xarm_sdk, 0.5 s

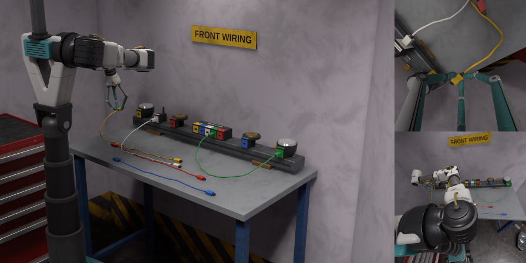R 611 179 147, 25 2 -97, -28 96 -5, 15, tips 0 -17 198, 9 8 197, -9 9 198. Base. Camera -1345 -1517 885, 81 50 -32, 52 -85 0
arm.set_servo_cartesian([610.6, 178.9, 147.0, -177.0, 14.0, -162.9])
arm.set_gripper_position(73)
arm.move_thumb(0.0, -16.7, 198.3)
arm.move_index(9.5, 8.1, 197.4)
arm.move_middle(-8.8, 8.8, 197.5)
base.move(0.0, 0.0, 0.0)

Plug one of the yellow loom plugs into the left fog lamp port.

arm.set_servo_cartesian([657.4, 138.2, 103.2, -176.4, 13.3, -173.8])
arm.set_gripper_position(1)
arm.move_thumb(0.0, -3.9, 194.4)
arm.move_index(-0.9, -0.5, 192.6)
arm.move_middle(1.6, -0.3, 192.8)
base.move(-0.1, 0.2, 0.0)
